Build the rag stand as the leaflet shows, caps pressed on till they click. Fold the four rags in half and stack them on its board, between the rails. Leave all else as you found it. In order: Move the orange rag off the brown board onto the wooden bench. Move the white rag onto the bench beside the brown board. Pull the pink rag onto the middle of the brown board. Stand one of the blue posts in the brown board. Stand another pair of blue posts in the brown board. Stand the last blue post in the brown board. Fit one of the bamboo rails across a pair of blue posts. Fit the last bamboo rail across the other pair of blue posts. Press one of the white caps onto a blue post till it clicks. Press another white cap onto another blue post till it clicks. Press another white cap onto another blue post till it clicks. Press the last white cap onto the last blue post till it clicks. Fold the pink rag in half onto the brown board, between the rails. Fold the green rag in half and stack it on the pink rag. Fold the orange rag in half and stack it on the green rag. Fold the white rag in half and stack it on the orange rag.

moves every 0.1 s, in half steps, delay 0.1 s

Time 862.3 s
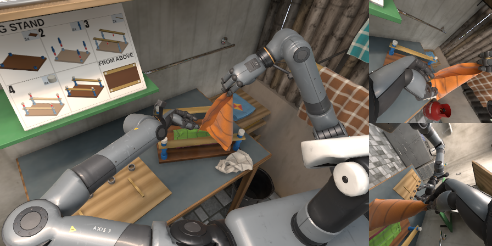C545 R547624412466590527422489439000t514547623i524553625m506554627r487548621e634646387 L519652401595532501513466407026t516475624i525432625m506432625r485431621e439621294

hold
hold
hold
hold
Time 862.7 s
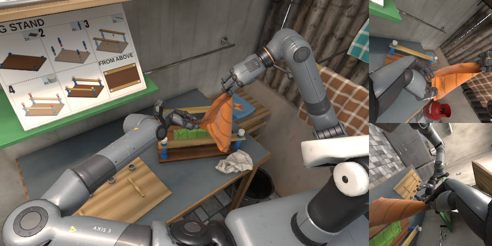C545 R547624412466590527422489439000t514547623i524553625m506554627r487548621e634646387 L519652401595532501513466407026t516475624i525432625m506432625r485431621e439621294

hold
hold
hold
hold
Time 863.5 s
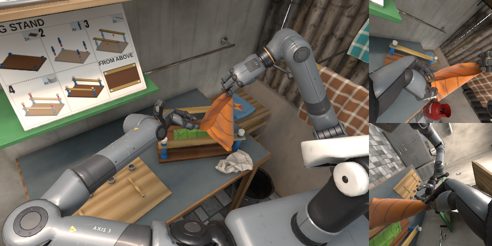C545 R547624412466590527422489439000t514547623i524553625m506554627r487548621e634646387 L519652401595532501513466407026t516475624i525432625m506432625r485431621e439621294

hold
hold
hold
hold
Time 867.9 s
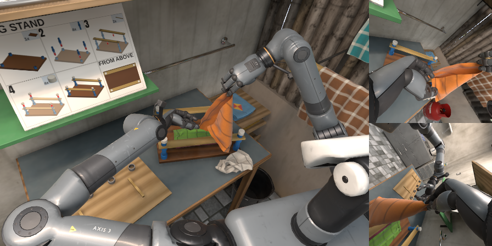C545 R547624412466590527422489439000t514547623i524553625m506554627r487548621e634646387 L519652401595532501513466407026t516475624i525432625m506432625r485431621e439621294

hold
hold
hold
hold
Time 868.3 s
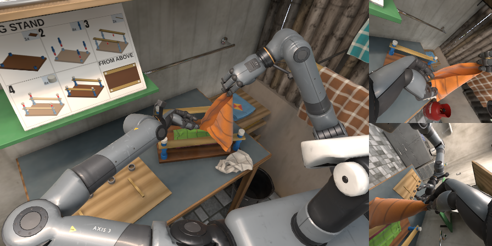C545 R547624412466590527422489439000t514547623i524553625m506554627r487548621e634646387 L519652401595532501513466407026t516475624i525432625m506432625r485431621e439621294

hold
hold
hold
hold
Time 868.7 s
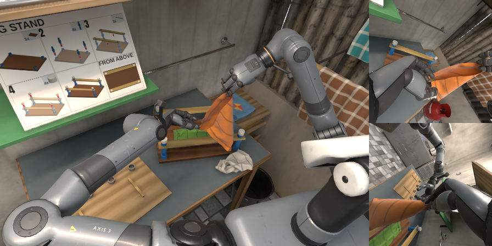C545 R547624412466590527422489439000t514547623i524553625m506554627r487548621e634646387 L519652401595532501513466407026t516475624i525432625m506432625r485431621e439621294

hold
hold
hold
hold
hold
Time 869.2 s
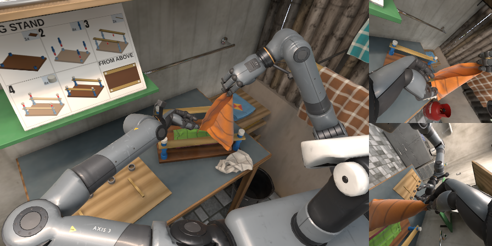C545 R547624412466590527422489439000t514547623i524553625m506554627r487548621e634646387 L519652401595532501513466407026t516475624i525432625m506432625r485431621e439621294

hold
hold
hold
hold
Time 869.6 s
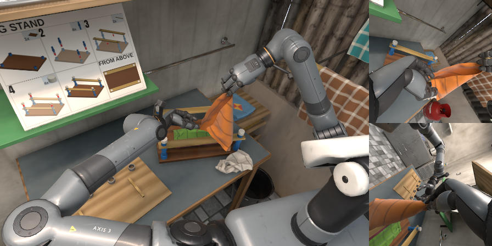C545 R547624412466590527422489439000t514547623i524553625m506554627r487548621e634646387 L519652401595532501513466407026t516475624i525432625m506432625r485431621e439621294

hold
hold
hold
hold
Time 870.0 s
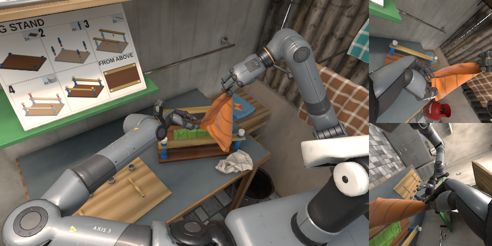C545 R547624412466590527422489439000t514547623i524553625m506554627r487548621e634646387 L519652401595532501513466407026t516475624i525432625m506432625r485431621e439621294

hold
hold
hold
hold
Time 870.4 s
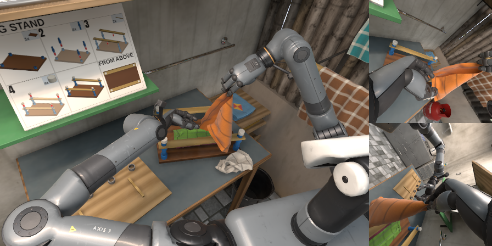C545 R547624412466590527422489439000t514547623i524553625m506554627r487548621e634646387 L519652401595532501513466407026t516475624i525432625m506432625r485431621e439621294

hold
L502506498496498496500
L504514498491496491500
L504524496485492485500
L506528496481490483500
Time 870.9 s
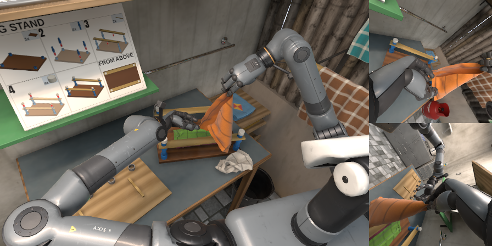C545 R547624412466590527422489439000t514547623i524553625m506554627r487548621e634646387 L520654400596529502513462408026t516475624i525432625m506432625r485431621e439621295

L508532495477490481500
L508532495477490481500
L506530494479490481500
L508532495479490481500
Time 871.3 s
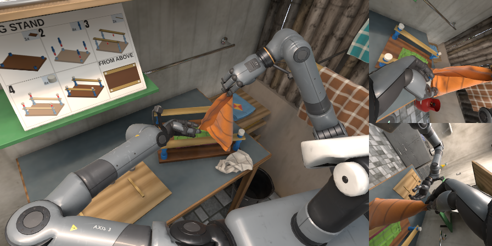C545 R547624412466590527422489439000t514547623i524553625m506554627r487548621e634646387 L521660400599516505513447416026t517475624i525432625m506432625r485431621e439623295

L508530495479490481500
L510530497479490479500
L510530499481490479500
L512528501481490479500
